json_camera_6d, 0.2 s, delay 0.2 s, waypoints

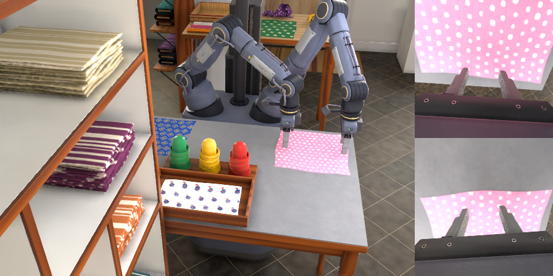R 293 6 1627, 2 84 55, 21 -54 82, 56. L 499 28 1591, 1 83 55, 21 -54 81, 56. Base. Camera 940, -2 -84 -55
{"right": {"position": [0.293, 0.006, 1.627], "rotation": [-0.978, -0.100, 0.181, 0.206, -0.539, 0.817], "gripper": 0.056}, "left": {"position": [0.499, 0.028, 1.591], "rotation": [-0.979, -0.105, 0.177, 0.206, -0.544, 0.814], "gripper": 0.056}, "base": [0.000, 0.000, 0.000]}

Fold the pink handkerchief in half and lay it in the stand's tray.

{"right": {"position": [0.294, 0.019, 1.635], "rotation": [-0.978, -0.097, 0.182, 0.206, -0.538, 0.818], "gripper": 0.056}, "left": {"position": [0.499, 0.040, 1.599], "rotation": [-0.979, -0.102, 0.178, 0.205, -0.543, 0.815], "gripper": 0.056}, "base": [0.000, 0.000, 0.000]}
